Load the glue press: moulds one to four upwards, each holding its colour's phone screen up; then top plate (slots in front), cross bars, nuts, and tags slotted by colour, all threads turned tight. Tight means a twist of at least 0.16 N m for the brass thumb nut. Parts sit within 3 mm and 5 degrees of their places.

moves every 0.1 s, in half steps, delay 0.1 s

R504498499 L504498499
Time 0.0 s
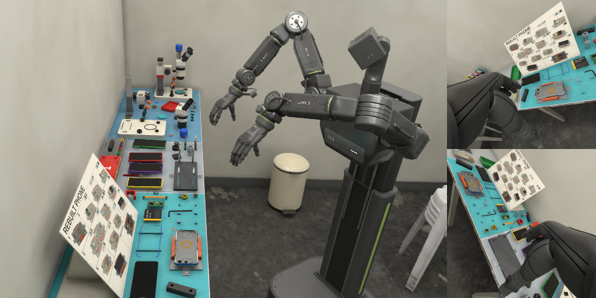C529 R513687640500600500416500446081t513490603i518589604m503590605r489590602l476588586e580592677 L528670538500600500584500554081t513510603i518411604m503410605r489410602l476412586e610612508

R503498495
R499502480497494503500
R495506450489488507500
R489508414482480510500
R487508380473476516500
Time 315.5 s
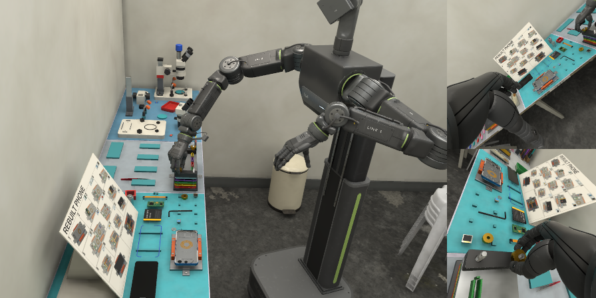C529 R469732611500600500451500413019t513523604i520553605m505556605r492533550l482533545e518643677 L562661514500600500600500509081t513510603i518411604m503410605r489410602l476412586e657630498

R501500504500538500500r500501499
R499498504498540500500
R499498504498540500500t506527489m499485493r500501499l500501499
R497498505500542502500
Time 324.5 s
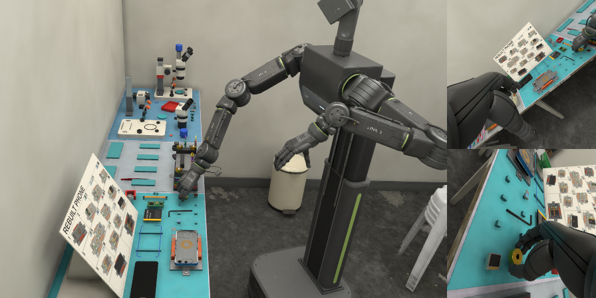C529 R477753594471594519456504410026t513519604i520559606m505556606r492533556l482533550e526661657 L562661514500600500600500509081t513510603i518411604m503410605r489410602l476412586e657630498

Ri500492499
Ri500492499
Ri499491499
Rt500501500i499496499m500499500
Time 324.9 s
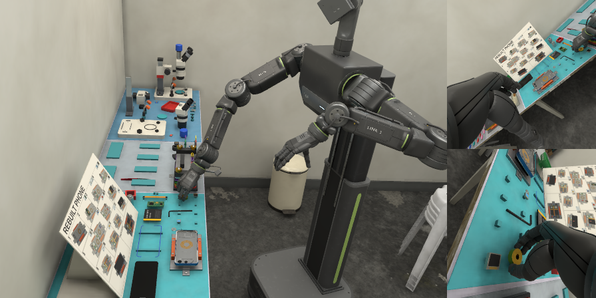C529 R477753594471594519456504410024t513519604i520556606m505555605r492533556l482533550e526661657 L562661514500600500600500509081t513510603i518411604m503410605r489410602l476412586e657630498

Rt500507499i499494498m500496499r500500499l500500499
Rt501513497i499492497m500494498r500500497l500500498
Rt501516496i499490496m500493497
Ri499489497r500500497l501500498
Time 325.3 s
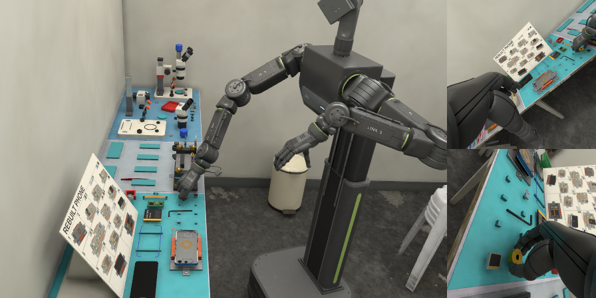C529 R477753594471594519456504410022t512520604i520555606m505554605r492533555l482533550e526661657 L562661514500600500600500509081t513510603i518411604m503410605r489410602l476412586e657630498

Rl501501498
R501486506t502514497r500500498
R501458506r500500498l500500498
R501418504t502512497i498491497m499495498r500500498l500500498e463440535
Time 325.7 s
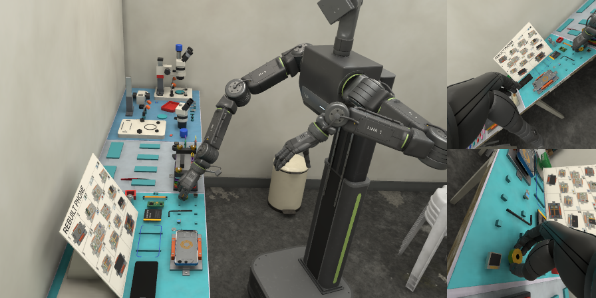C529 R477753595471594519456505410020t512521604i521554606m506553605r492534552l483533547e526661657 L562661514500600500600500509081t513510603i518411604m503410605r489410602l476412586e657630498

R503382503t502510498i498492498m499497499r500500498e455414547
R507362513500496500500t502512498m500496499r500500498l500500498e456398559
R515356529500486500500t502514497i499491498l500501498
R526384560502470500500t502515496i499490497m500495498r499501499
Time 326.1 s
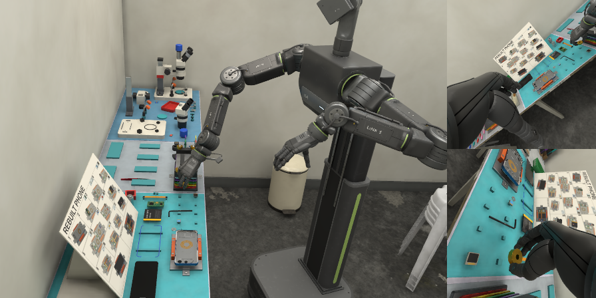C529 R477735595471594519456504410020t512520604i520554606m505553605r492533549l482533544e519648666 L562661514500600500600500509081t513510603i518411604m503410605r489410602l476412586e657630498

R539428592502452498500
R542470597500448498500r500501499l500501500
R534496576500460498500r500501499
R520506545500476498500
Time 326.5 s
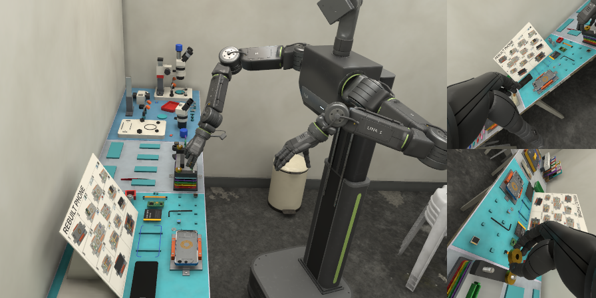C529 R482720608467593512479505402020t512521604i521554606m505553605r492534548l482534543e517633684 L562661514500600500600500509081t513510603i518411604m503410605r489410602l476412586e657630498

R511506520
Rt502510498i498492498m500497499r500501499
R502500502i498492497
Rt503510498
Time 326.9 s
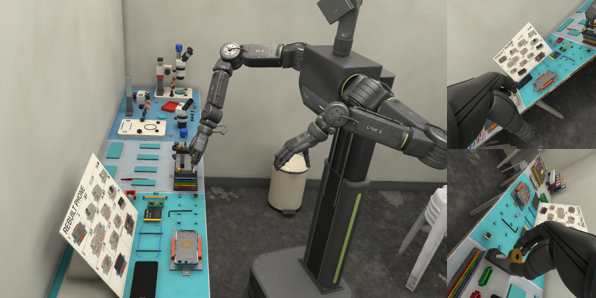C529 R485721613466594508489505401020t512521604i521554606m505553605r492535547l482535543e518631688 L562661514500600500600500509081t513510603i518411604m503410605r489410602l476412586e657630498

hold
R500500502
R500506500
R498510498
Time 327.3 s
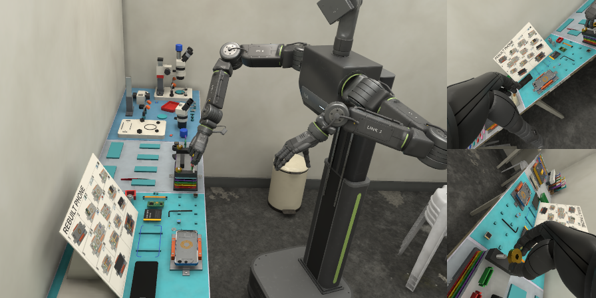C529 R485721613466594508489505401020t513520605i521554606m505552605r492536547l482535543e517631688 L562660515500600500600500509081t513510603i518411604m503410605r489410602l476412586e657630498

R498510498
R500510500
R500510500
R500512502t501511497
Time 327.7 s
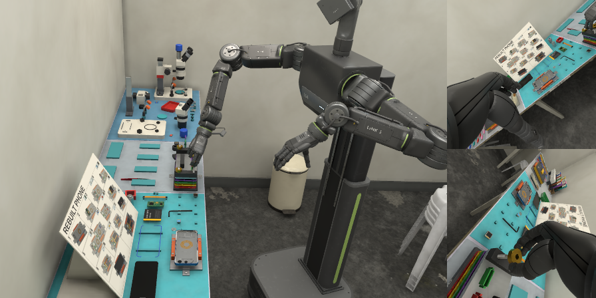C529 R484723613466594508489505401020t513520605i521554606m505552605r492536547l482535543e517633687 L562661514500600500600500509081t513510603i518411604m503410605r489410602l476412586e657630498

R502512502
R502512502
R502510502
R500510502
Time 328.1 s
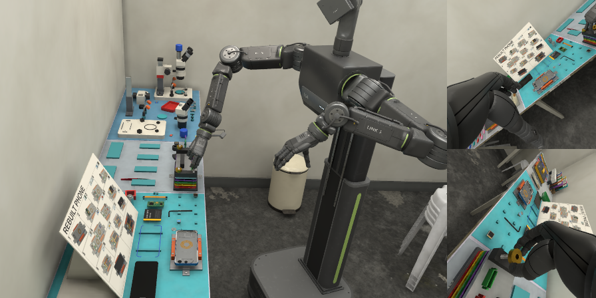C529 R484725612467594508489505401020t513521604i521554606m505552605r492536547l482535543e518635686 L562661514500600500600500509081t513510603i518411604m503410605r489410602l476412586e657630498

R502512502
R502512502
R502512502
R500510502
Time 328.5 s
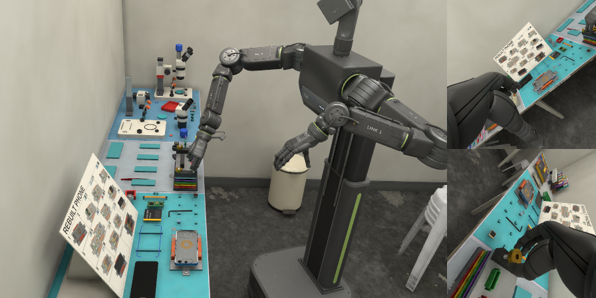C529 R484728612466594508489505401020t513521604i521554606m505552605r492536547l482535543e518636686 L562661514500600500600500509081t513510603i518411604m503410605r489410602l476412586e657630498

R500512502
R502510502502520500500
R502506500502558500500e515550505
R500502500500590500500
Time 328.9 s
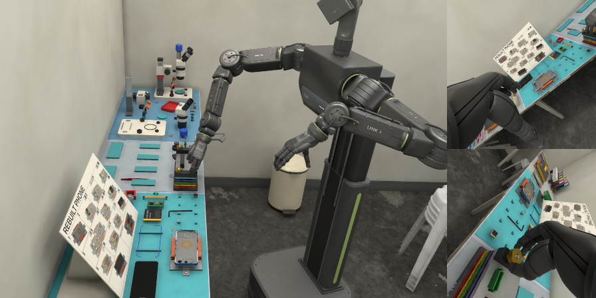C529 R484730612467594510486505401020t513521604i521554606m505553605r492536547l482535543e518639685 L562661514500600500600500509081t513510603i518411604m503410605r489410602l476412586e657630498

R496500501498608502500t502513497
R498500500498592502500t503514497i498491498m500496499e511550467
R500500502500558502500t503515496i498490497m500495498
R500500502
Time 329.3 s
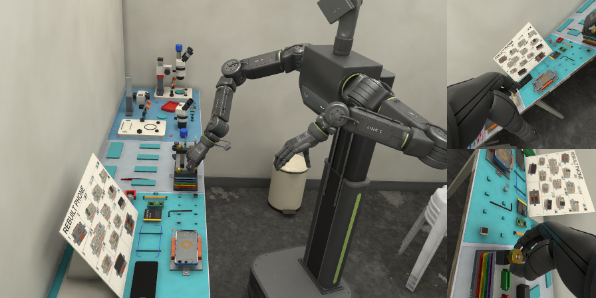C529 R484730612477594526436505424020t512521604i520554606m505553605r492536547l482535543e521650684 L562661514500600500600500509081t513510603i518411604m503410605r489410602l476412586e657629498

hold
Rt503515496
Rt503511497i499493498m500498499
R500500500495498497500t501505499i499496499m500499500
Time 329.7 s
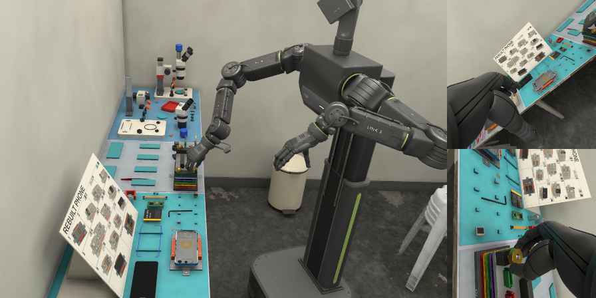C529 R484730612480594528428505431020t512521604i520554606m505552605r492536547l482535543e521651682 L562661514500600500600500509081t513510603i518411604m503410605r489410602l476412586e657629498

R494502493488496492500t499500500i500499500m500499500
R499502478480496486500t500499500i500501500m500501500
R508502455478494483500t501500500i500503500m500502500
R524500462478494483500t502502500i500504500m500503500
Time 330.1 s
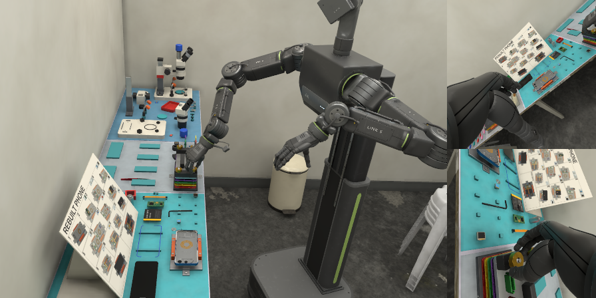C529 R484731611483596523429504430025t509516604i520553606m505552605r492536547l482535543e521651683 L562660515500600500600500509081t513510603i518411604m503410605r489410602l476412586e657629498

R541498501478492483500t503504500i500503500m500503500
R528500543478492483500t501504499i500502500m500503500
R492498563477492481500t501503500i500503500m500503500r500498502l500499503
R463498570480494484500m500503500r500499505e500464545
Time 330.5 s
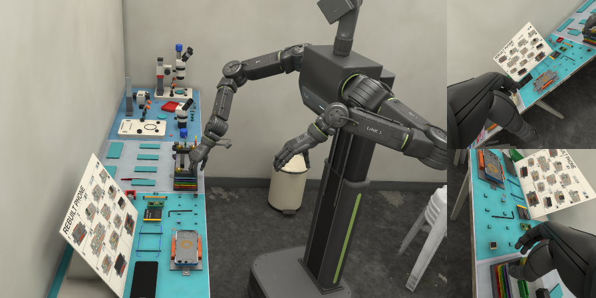C529 R489731610495600507433502426027t511517604i520557606m505557605r492536547l482535543e523651687 L562661514500600500600500509081t513510603i518411604m503410605r489410602l476412586e657629498

R454498578488494492500r500499504e499460539
R457500553495494497500m499494499
R455500500500494498500i498491499m499495499r500500502l500500501
R473498455500494500500i498489498m500499500l500500501
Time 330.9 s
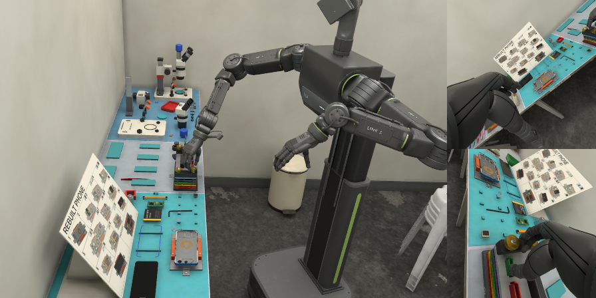C529 R481731620500600500437500423030t512519605i521564606m505559605r492534551l482534546e523645694 L562661514500600500600500509081t513510603i518411604m503410605r489410602l476412586e657630498

R510496442500494502500i499497499l500500501
R541498444500492502500r500500502l500500501
R550498441500492500500i500502501r500500503l501499503
R550498460500492500500t506503500
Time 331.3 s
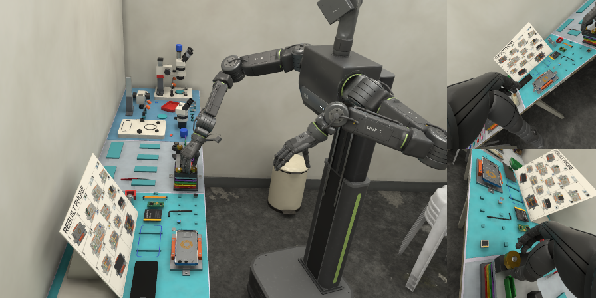C529 R482731611500600500440500420032t505513604i520558605m505559605r492534553l482534548e521645687 L562661515500600500600500509081t513510603i518411604m503410605r489410602l476412586e657630498

R550498503500492500500t510511500l500500501
R528500543500492500500t505510499l500500501
R488502556500492498500t501503500e498472527
R456500559498494500500t499499500e487456505
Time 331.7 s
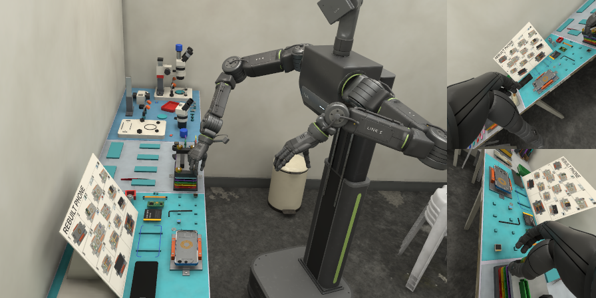C529 R489731611500600501444500417026t514521604i520560606m505559605r492534555l482533550e522647689 L562661514500600500600500509081t513510603i518411604m503410605r489410602l476412586e657630498

R446500568500494500500e483446498
R451498546500494500500t499499500m499494499e481454482
R454500496502494500500i499491499e480478449
R481498453500494500500i499490498m500499500e488506445
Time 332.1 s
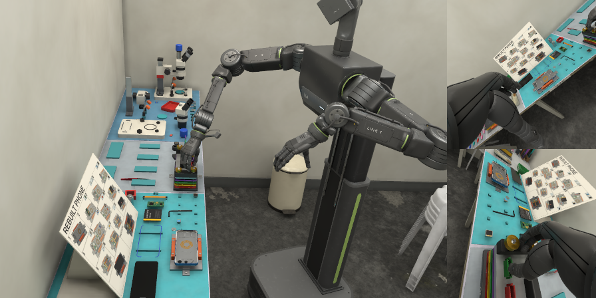C529 R481731619500600500448500415029t513520604i520563606m505559605r492534555l482533550e520639690 L562661514500600500600500509081t513510603i518411604m503410605r489410602l476412586e657630498

R520498444500492500500i500497499e500524473
R548498450500492502500i500501500e507530496
R556498450500492502500
R554498467498494500500
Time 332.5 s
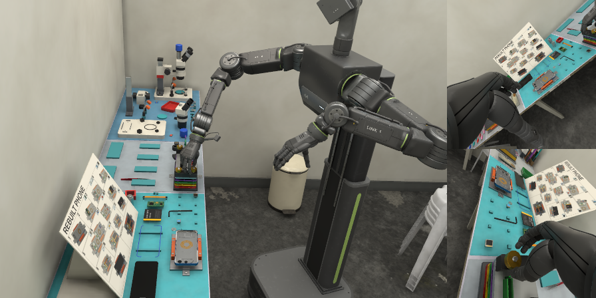C529 R483731610500600501452501412033t506514604i520559605m505559605r492534555l482533550e519641684 L562661515500600500600500509081t513510603i518411604m503410605r489410602l476412586e657630498

R549498509498494500500t508510500
R521500547500494500500t504508499
R483502553500492498500t501502500
R450500552500492498500t499500500e481452482
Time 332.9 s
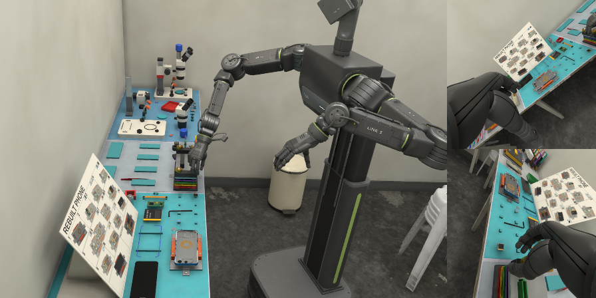C529 R489731612500600500456500410026t514521604i520559605m505559605r492534555l482533550e520643688 L562661514500600500600500509081t513510603i518411604m503410605r489410602l476412586e657630498

R436498560500494500500t499499500m499499500e494476499
R441498538500494502500m498493499
R457500489500494502500i498492499
R489500453500492500500i499491499m500499499
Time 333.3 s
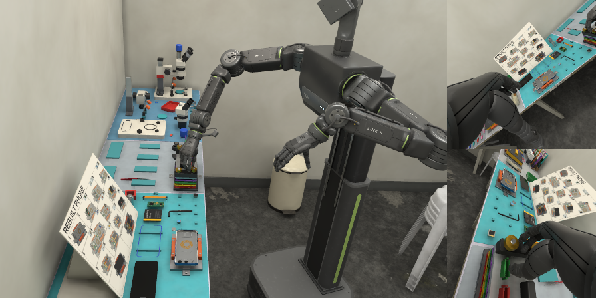C529 R481731618500600500459500409031t513520604i521566606m505560606r492534555l482533550e519639688 L562661514500600500600500509081t513510603i518411604m503410605r489410602l476412586e657629498

R527498449500492500500i500497500
R556498457500492500500i500499500e491486477
R566498454500492500500i500501500m500501500e497500488
R562498474500492500500e503510505
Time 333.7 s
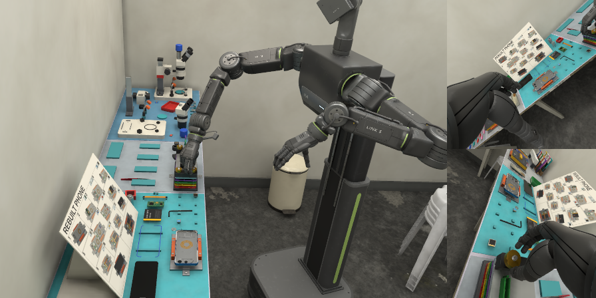C529 R483731611500600501465501406032t507514604i520558605m505559605r492534555l482533550e518640683 L562661515500600500600500509081t513510603i518411604m503410605r489410602l476412586e657630498

R547498516498494500500t507510500e510506535
R513500550500494500500e510498543
R472500549500494500500t500502500e511508530
R442498544500492500500t499500500
